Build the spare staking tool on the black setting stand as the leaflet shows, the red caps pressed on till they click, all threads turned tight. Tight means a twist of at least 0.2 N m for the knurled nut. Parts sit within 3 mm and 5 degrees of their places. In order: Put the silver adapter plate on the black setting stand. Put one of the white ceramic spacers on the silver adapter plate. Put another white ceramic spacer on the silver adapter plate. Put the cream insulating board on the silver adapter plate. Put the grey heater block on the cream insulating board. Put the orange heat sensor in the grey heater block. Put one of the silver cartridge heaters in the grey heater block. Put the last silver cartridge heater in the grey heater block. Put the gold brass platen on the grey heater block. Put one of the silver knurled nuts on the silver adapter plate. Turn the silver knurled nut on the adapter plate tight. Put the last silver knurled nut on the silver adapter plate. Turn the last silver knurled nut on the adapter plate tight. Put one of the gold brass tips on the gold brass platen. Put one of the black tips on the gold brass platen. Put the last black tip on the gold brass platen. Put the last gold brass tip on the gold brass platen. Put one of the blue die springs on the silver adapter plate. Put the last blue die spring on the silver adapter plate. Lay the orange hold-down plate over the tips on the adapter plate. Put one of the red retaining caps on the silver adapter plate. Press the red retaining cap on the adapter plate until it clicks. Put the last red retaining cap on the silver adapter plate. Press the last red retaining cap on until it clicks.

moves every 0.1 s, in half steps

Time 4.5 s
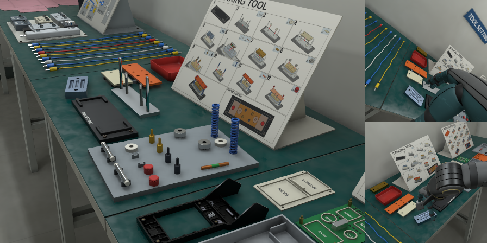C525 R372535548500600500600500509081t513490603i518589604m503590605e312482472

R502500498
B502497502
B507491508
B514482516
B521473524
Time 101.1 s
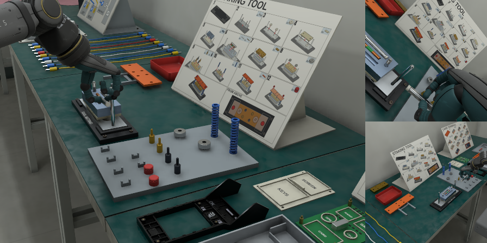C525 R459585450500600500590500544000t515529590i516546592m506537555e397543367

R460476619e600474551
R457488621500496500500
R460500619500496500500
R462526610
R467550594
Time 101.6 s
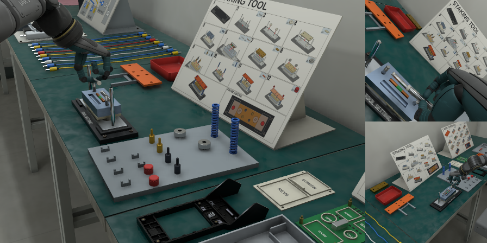C525 R451584473500600499589500546000t515529590i516546592m506537555e419537381

R477564566502498501500e555514555
R488562536
R494542515
R499522504
hold
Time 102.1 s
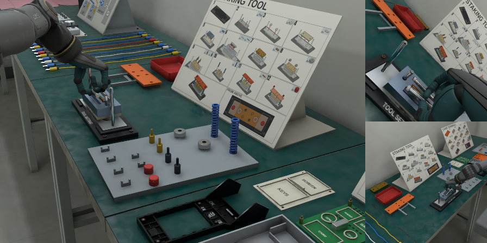C525 R448594481500600500589500546000t515529590i516546592m506537555e426539389

hold
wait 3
R500502500500502500500
R500506500500506500500
R502510499500508500500t501504498i500497499m500500499
R502512499500508500500
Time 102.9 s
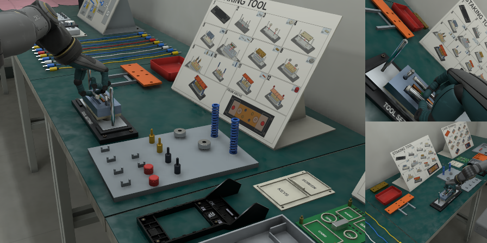C525 R448595481500600500590500544000t515529590i516546592m506537555e426540389

R502512499
R500510500
R500510500
R500500500
hold
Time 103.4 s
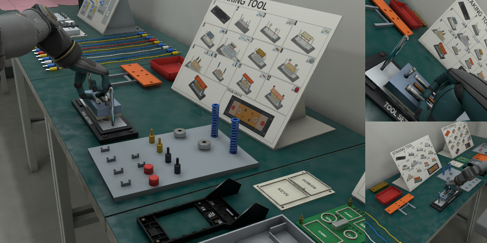C525 R448597481500600500591500542000t515529590i516546592m506537554e427540390

hold
hold
hold
R502500501
Rt501503499
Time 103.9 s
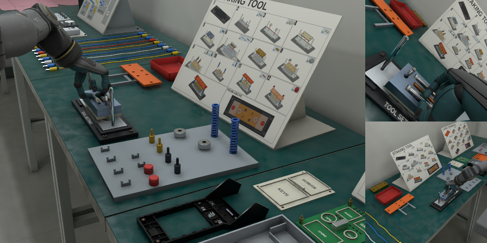C525 R448597481500600500591500542000t515529590i515546592m506537554e427540390

Rt500501499i500499499
Rt500499500i500501500
hold
R500498500t500498500i500502500
Rt500497500i499503500
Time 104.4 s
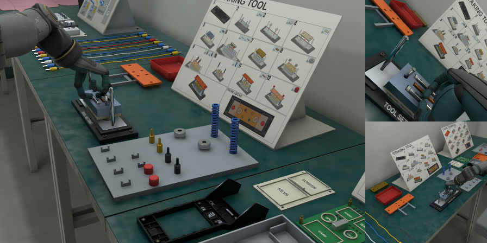C525 R448597481500600500591500542002t515528590i516547592m506537554e427540390

Rt500496500i499505500
Rt500498500i499505500
Ri499505500
hold
Ri499503501
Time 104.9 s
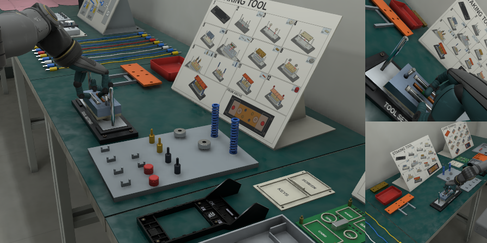C525 R448597481500600500591500542007t515525590i515553591m506537554e427540390

hold
R502496501i500501501
R502486501
R502476501
R500466500m500499504
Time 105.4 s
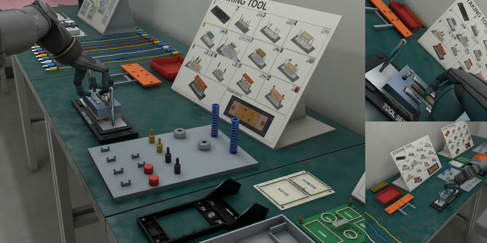C525 R448595481500600500591500542008t515525590i515554592m506537554e427539390

R500464500t500501500i500499499m500500505
R500474500m500500505
Rm499500505
hold
hold
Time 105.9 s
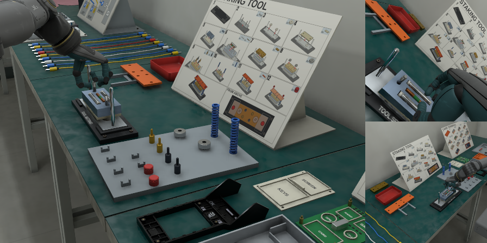C525 R448590481500600500591500542007t515526590i515554591m505536560e426537389

hold
Rt500499501i500501501m500500501
Rt500495506i499507508m500501506
Rt499482513i499519513m499508526
Rt500471513i501529511m498532540
Rt500471507i503527504m498545536
Rt499480501i504516500m499544519
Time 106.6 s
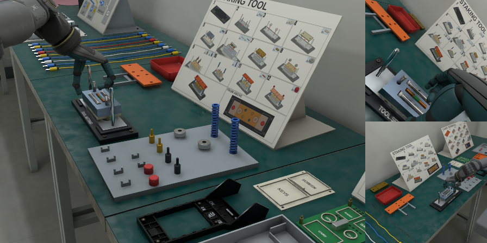C525 R448590481500600500591500542059t515500605i515582605m503561601e426537389

Rt498490499i503507499m500528504
Rt498495499m501514499
hold
hold
hold
R501494498
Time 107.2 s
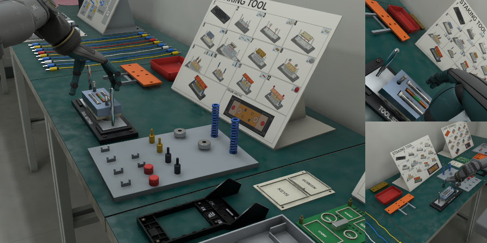C525 R448590481500600500591500542081t513489603i518589604m504590605e426537389

R500482500e501488498
R500466500e501470498
R500450500e500454500
R500444500e500448500
R502446501e500446500
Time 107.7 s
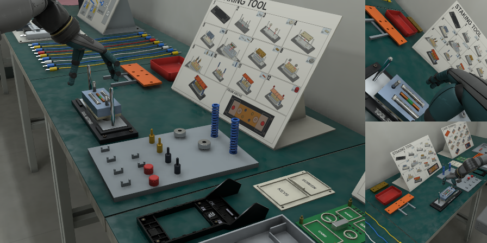C525 R448583481500600500591500542081t513489603i518589604m504590605e426531389

R502458501e500454500
hold
hold
hold
hold
B501501500
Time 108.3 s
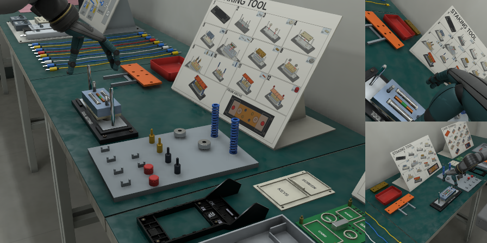C525 R448578481500600500591500542081t513489603i518589604m504590605e426525389

B508505500
B519512500
B531520500
B540526500
B547531500
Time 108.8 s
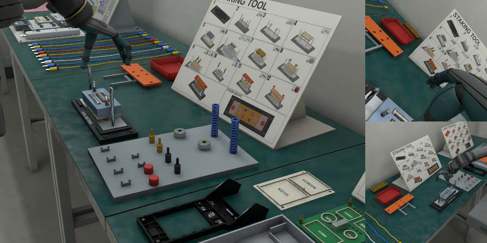C525 R455577493500600500591500542081t513489603i518589604m504590605e433525402

B551533500
B552534500
B549532500
B544528500
B536523500
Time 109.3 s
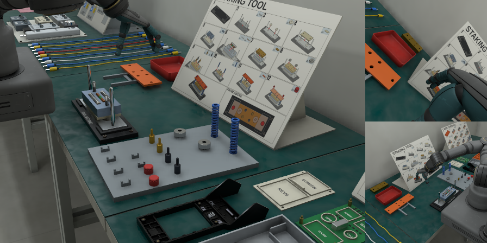C525 R470578521500600500591500542081t513489603i518589604m504590605e448525428

B525517500
B513509500
hold
hold
hold
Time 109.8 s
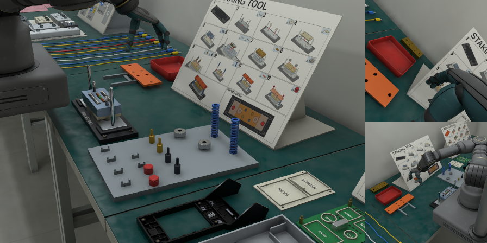C525 R474577528500600500591500542081t513489603i518589604m504590605e453525436

hold
R502496501
R502476501
R505452505
R517426520
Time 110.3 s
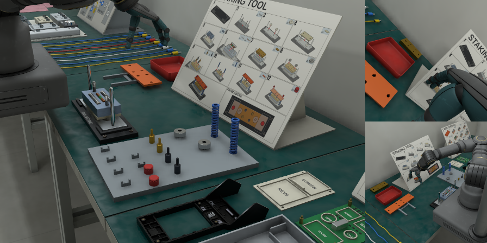C525 R475574528500600500591500542081t513489603i518589604m504590605e452524436

R533414538t500503501i500493501m500496500
R555426562t500508501i500491501m500491500e534478562
R571454581500498500500t500510501i500492501m500494500e542486579
R581488594t500507500i500496500m500494500e546498594
R585514597t500501500m500499500e541504597
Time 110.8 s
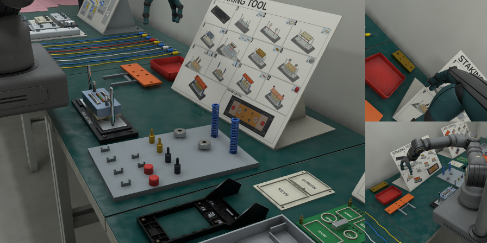C525 R486562541499600499590501543070t513498604i518580605m504583605e459520449

R585532597t500504501i500495501m500496501e536516598
R585544595502498499500t500501500i500499500e530524598
R583552595e524534596
R582556592i500502500m500499500e518536603
R580562590e511542605
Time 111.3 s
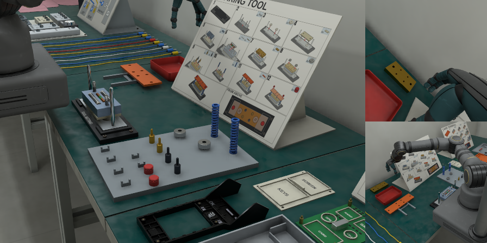C525 R503570561499600500590501544066t513500604i518578605m504579606e465524470

R578566589501498498500
R576574584
R572580581501498496500
R563592570
R554600559
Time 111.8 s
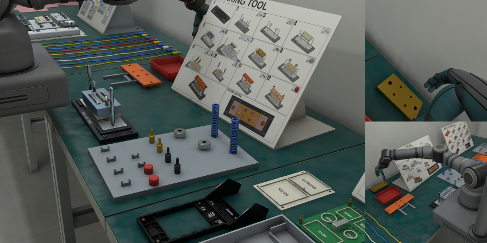C525 R518585579499600500589501545067t513500604i518579606m504579606e463534494

R537596540
R523582523
R512552510
R506526502
hold
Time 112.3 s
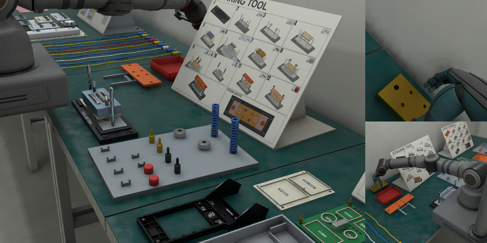C525 R523600585500600500589500545067t513500604i518579606m504579606e458542506

R501502498
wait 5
R501498498
hold
hold
R499514498
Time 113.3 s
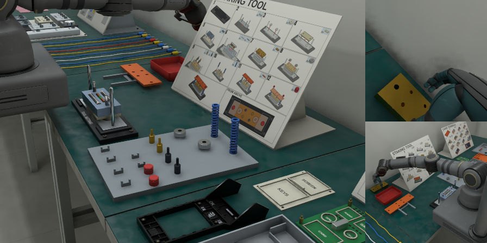C525 R523601585500600500589500545067t513500604i518579606m504579606e458542506

R497528497e498520499
R497538497
R499536498
R501524498
R501512498500498500500
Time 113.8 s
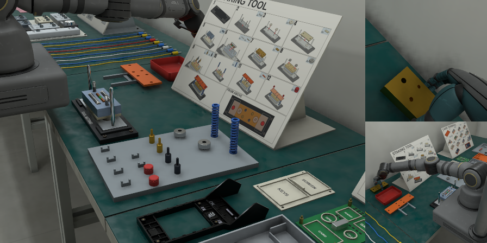C525 R523607584500600500589500545067t513500604i518579606m504579606e457545506

hold
Rt500504500i500499500m500498500
Rt500506500i500497500m500495500
Rt500506500
Rt500506500i500497500m500495500
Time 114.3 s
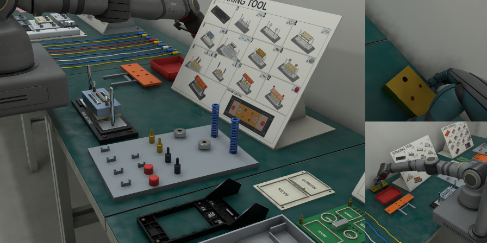C525 R523607584500600500589500545059t513504604i518577606m504575606e457546506

Rt500506500i500497500m500495500
Rt500505500i500496500m500495500
Rt500500501m499500500
Rt500499500i500496500
Rt500507500i500497500m500498499
Rt501522497i500489499m500492498
Rt502534493i500481498m501488498
Rt503536490i499478497m500487498
Rt503537490i499477497m500485498
Ri499477496
hold
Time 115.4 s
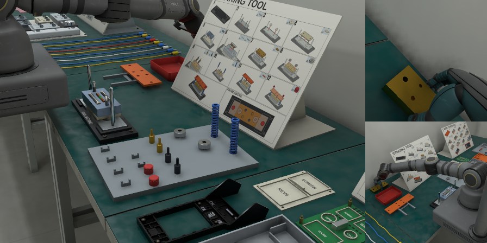C525 R523607584500600500589500546050t513509605i517571605m503572605e457546506

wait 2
R498472499
R492444498
R479406494
R462380487e530440438
R442366477e531436428
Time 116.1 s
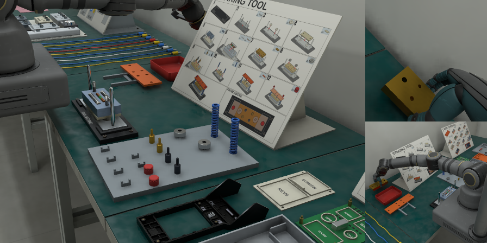C525 R520597584500600500589500545050t513509605i517571605m503572606e461539500

R424370468
R411380456
R401396447
R400408434e507446410
R399418423e501454409
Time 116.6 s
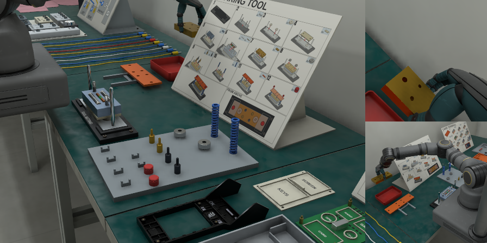C525 R502574575500600500589500545050t513509605i517571605m503572606e465526483

R406426413
R412430402
R423436391e481468393
R432444381
R445462372499502502500t502537489m501486497
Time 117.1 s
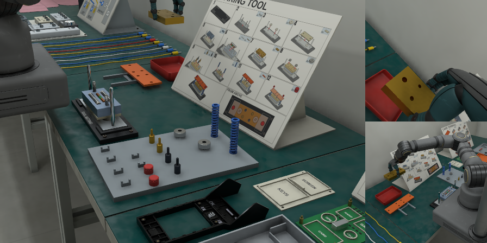C525 R485561554500600500589499545050t513509605i517571605m503572606e463519461

R456484369
R470526381e455526383
R480562403e459540405
R489580437e472542438
R495576465
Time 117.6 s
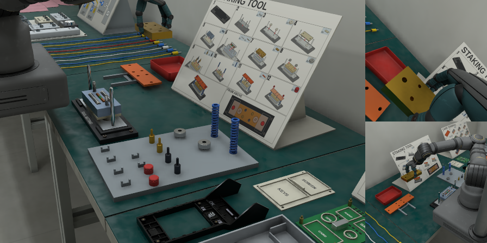C525 R478569531500600500589500545050t513509605i517571605m504572606e454524438

R498548487
R499522496
hold
hold
hold
hold
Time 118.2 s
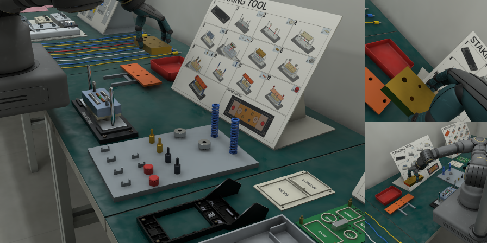C525 R478576530500600500589500545050t513509605i517571605m504572606e453526437

B494496500
B483489500
R497490495501500498500 B471481500
B461475500
B454471500
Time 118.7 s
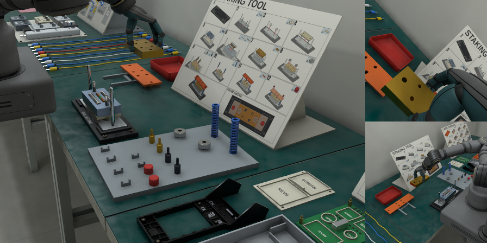C525 R472576519500600500589500545050t513509605i517571605m504572606e447526425

B450468500
B448466500
B450467500
B454471500
B462476500
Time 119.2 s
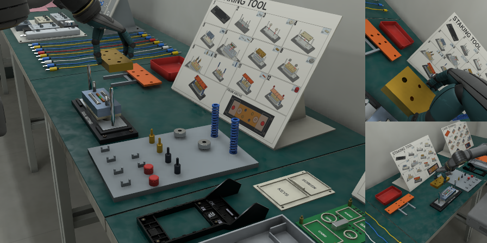C525 R456575491500600500589500545050t513509605i517571605m504572606e431526399

B472482501
B484490501
hold
hold
hold
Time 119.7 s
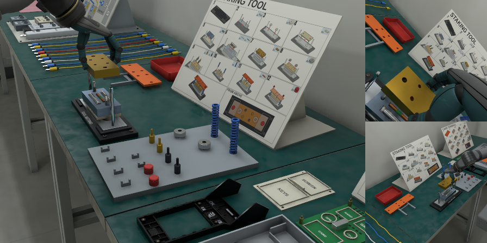C525 R451576484500600500589500545050t513509605i517571605m504572606e427526391

hold
hold
hold
R501512498
R499532496
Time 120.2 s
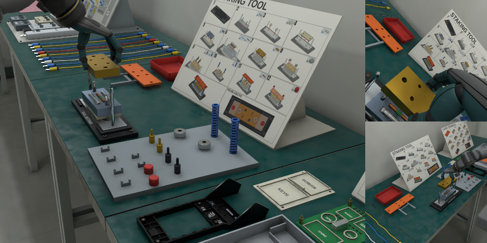C525 R451576484500600500589500545050t513509605i517571605m504572606e427526391

R500548494
R500548494
R499532496
hold
hold
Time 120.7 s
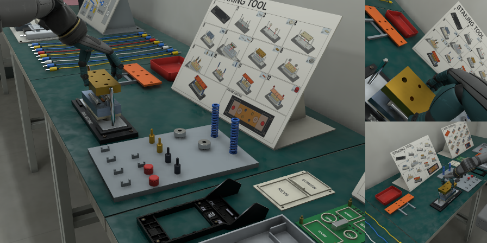C525 R451585483500600500589500545050t513509605i517571605m504572606e427528390

R500496500
hold
hold
R498496499
R496498501500498500500
R496502501
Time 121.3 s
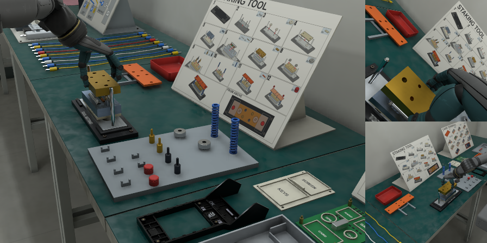C525 R451586483500600500589500545050t513509605i517571605m504572606e427529390

R498504501
R500506500
R500506500
R500506500
R500506500e501512502
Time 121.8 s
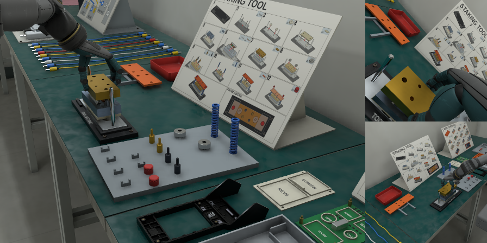C525 R451588483500600500589500546050t513509605i517571605m504572606e427529391

R500506500
R501506498t501536489
R501506498
R501506498
R500506500
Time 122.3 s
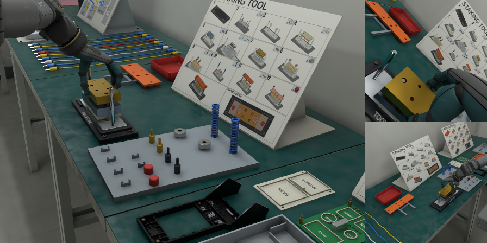C525 R451591483500600500589500546050t512509605i517571605m504572606e428531391

R500506500
R500506500
R500506500
R500504500
hold
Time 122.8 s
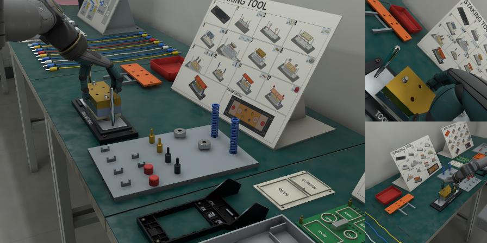C525 R451593483500600500589500546050t511509605i517571605m504572606e428532391

hold
hold
R500494500
hold
Rt503536489
hold
R500494500
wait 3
R500500500t502527494i500484498m500490498
Rt501508500i500495500m500497500
Rt500499500i500501500m500501500
Rt500499500i500501500m500501500
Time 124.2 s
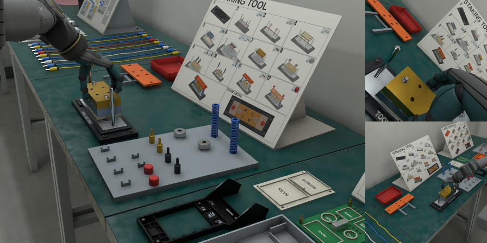C525 R451593483500600500589500546053t512507604i517573605m503573606e428532391

Rt500499500i500502500m500502500
Rt500499500i500502500m500502500
Rt500494499i500506500m500506500
Rt501493500i500507500m500507500
Rt501495500i500505500m500504500
Rt501499500i501500500m500500499
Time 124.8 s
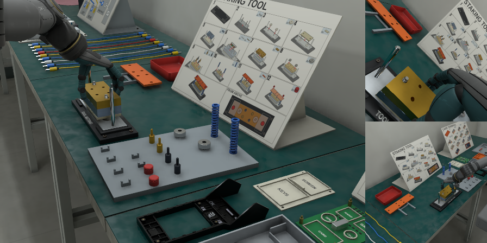C525 R450593483500600500589500546067t512500604i517580605m503580606e428532391

R501494498i500497500m500497499
R502476499
R510454495500498500500i500498500
R532430482500492500500
R558420467500486500500t500505500i500497500m500496500e465474461
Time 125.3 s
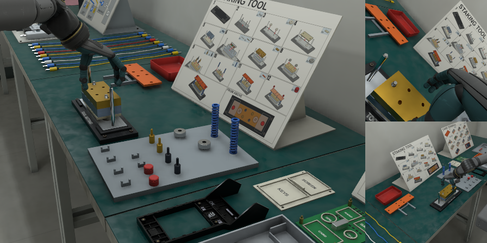C525 R453585481500600500588500548063t512501604i518577605m503577605e426529390

R583438451500478500500t500511500i500492500m500491500e458490450
R603466440500474500500t500513500i500488500m500488500e461504455
R615500433500472500500t500506500i500490500m500493500e470516466
R620520431500470500500t500504500i500495500m500495500e485528481
R617536432500470500500t500499500i500499500m500500501e495538490
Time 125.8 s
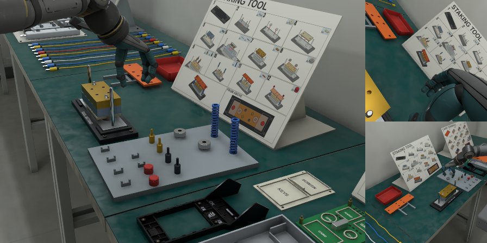C525 R475581469499600500577501564040t513512604i518565605m503566605e420530382

R613548433500472500500t501510499i500494499m500497500e504548499
R606564437501474498500t500501500i500499500m500498500
R593574446501476498500t500508499i500494499m500496499
R567576461501482498500t500498500i500502500m500499500
R542568477498488499500
